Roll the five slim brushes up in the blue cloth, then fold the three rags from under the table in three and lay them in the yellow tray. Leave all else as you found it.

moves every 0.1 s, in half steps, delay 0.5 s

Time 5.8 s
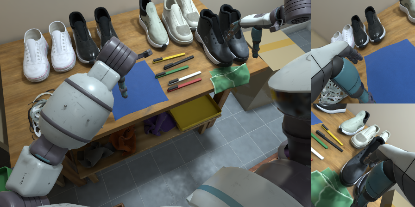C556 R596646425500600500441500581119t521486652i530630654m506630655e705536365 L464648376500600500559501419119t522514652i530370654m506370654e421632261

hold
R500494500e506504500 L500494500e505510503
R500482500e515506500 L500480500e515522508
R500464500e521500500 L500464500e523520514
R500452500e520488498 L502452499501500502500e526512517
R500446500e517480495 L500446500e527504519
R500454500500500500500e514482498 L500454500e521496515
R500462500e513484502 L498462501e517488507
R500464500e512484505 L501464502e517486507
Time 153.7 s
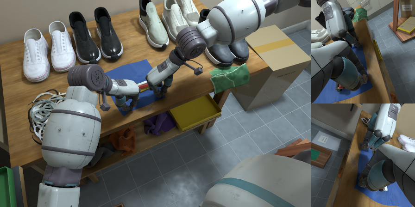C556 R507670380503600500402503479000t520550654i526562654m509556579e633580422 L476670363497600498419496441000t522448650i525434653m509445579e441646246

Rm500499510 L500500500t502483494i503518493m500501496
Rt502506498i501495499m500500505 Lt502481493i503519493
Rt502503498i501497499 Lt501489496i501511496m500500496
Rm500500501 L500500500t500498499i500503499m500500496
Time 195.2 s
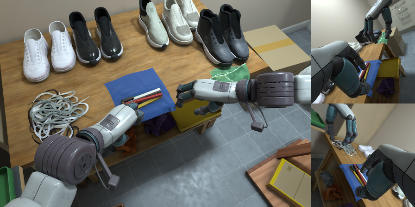C556 R531638342466593518414462534042t521527654i530589655m506589655e687600325 L482637321511594532450533420042t521473653i530411654m506411654e429618178

R501508496
R500504500
hold
hold
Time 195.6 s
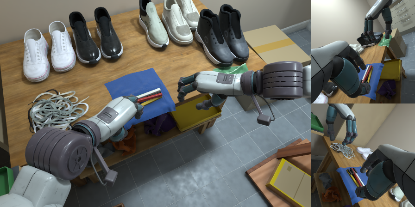C556 R531630342467593518414462534042t521527654i530589655m506589655e687595319 L482629321512594532450534420042t521473653i530411654m506411654e430607177

R501498502503506503500 L501498502502496499500
R499498504504510507500 L501498504506490498500
R497498505507514508500 L502498506511482497500
R496496507508518512500 L500496508516478497500
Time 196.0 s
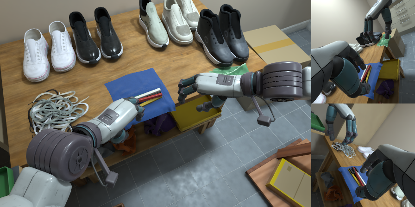C556 R531631342467593516414463535042t521527654i530589655m506589655e686596316 L483630321512594531450533420042t521473653i530411654m506411654e430604177

R494498508508520514500 L500498508516476497500
R495500510510518514500 L503498510516476497500
R495498510510518512500 L503500510514476498500
R495498510510520512500 L503500510514476498500
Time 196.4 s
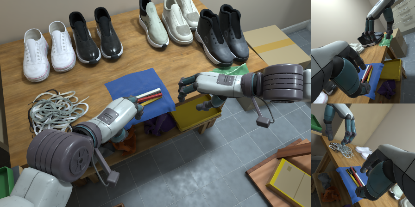C556 R531631342466592519416461537042t521527654i530589655m506589655e686598314 L483630321512594533453534419042t521473653i530411654m506411654e431605176

R494498508510520514500 L503498510516474497500
R494500508510520514500 L503498510516474497500
R496502507510520512500 L503500510516476497500
R494502508510520512500 L503500510516476497500
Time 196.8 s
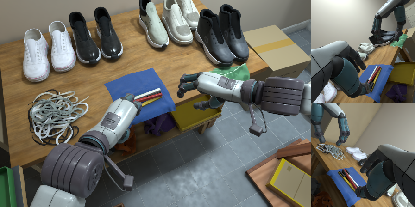C556 R530630344461587529425451545042t521527654i530589655m506589655e685608306 L483630323508589544468545416042t521473653i530411654m506411654e438614170

R493504506510520514500e470556442 L503504510516474497500
R493506506510520514500 L503504510516474497500
R495512506510520512500 L503504510516474497500
R494518508509518510500 L503506510514476498500
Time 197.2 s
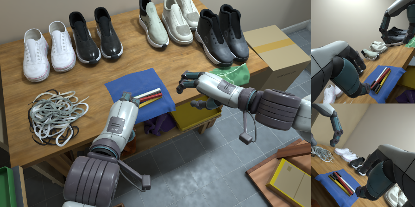C556 R529630347457581541438441552042t521527654i530589655m506589655e680623294 L483629326501583556487555418042t521473653i530411654m506411654e459632167

R490538509506512507500 L503518511512478498500
R489556512506504505500 L502530514512482498500
R489566512505502503500e484522459 L503550516510488499500
R490566507e484520461 L501566516507494502500
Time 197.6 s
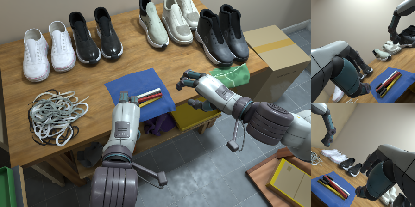C556 R528631349457575551450433556042t521527654i530589655m506589655e676632285 L483630328494577563501563423042t521473653i530411654m506411654e476643166

R491566505502502501500e482522460 L500576515
R491568505503502503500e479524456 L500580513504498501500
R492566507 L501578510504498501500
R492564507502502501500 L502576512504498501500
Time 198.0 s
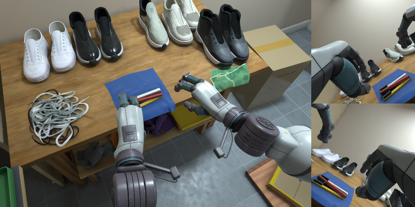C556 R526640352457569558459428556042t521527654i530589655m506589655e669641271 L483634331485571569515571431042t521473653i530411654m506411654e505652167

R492566507502502501500 L500576513502498501500
R492568507503502503500 L500578513502498501500
R492566507503500503500e463520455 L500578513504498501500
R491564505502500501500e465516460 L499574511504498501500
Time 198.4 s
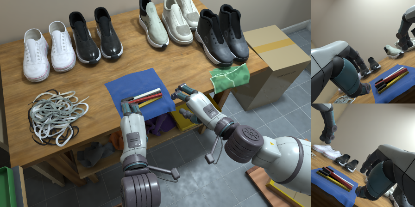C556 R524652353457568560461426555042t521527654i530589655m506589655e666645265 L483648334483569571516573433042t521473653i530411654m506411654e510653167

R493550504502502501500e470512469 L500560508502498501500
R495536504e477510478 L500542506
R498518501 L499520504
L501506502500500500500
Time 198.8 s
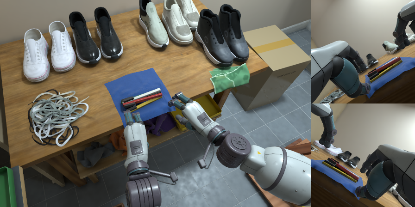C556 R522668355456566562463424554042t521527654i530589655m506589655e657650252 L483667337482566573516575436042t521473653i530411654m506411654e518655169

hold
hold
hold
hold
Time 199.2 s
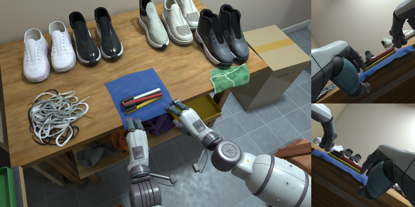C556 R521678356456564563464423553042t521527654i530589655m506589655e652653248 L483678339481565574516576437042t521473653i530411654m506411654e521655171

R501498502
hold
hold
hold
